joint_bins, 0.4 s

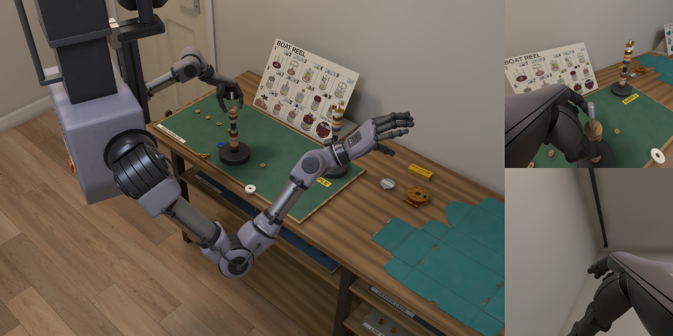R joints 26 14 111 138 30 -136, 684 -318 495, 92 -36 -18, 16 -9 98, 96, tips 15 -12 123, 26 105 124, 5 106 125, -16 106 122, -40 102 103. L joints 6 41 117 53 -74 37, 504 338 236, -1 -49 -87, -99 -12 8, 26, tips 15 -18 125, 23 -74 126, 5 -43 69, -12 -41 61, -27 -39 55. Torso joints 491. Base. Camera -134 -1170 1369, 32 68 -66, 90 -44 -1

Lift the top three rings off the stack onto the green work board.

128 128 128 128 128 128 255 128 128 128 128 128 128 128 128 128 128 128 128 128 128 128 127 128 127 128 129 127 74 128 128 128 128 127 128 128 128 130 128 129 130 128 129 130 128 128 128 128
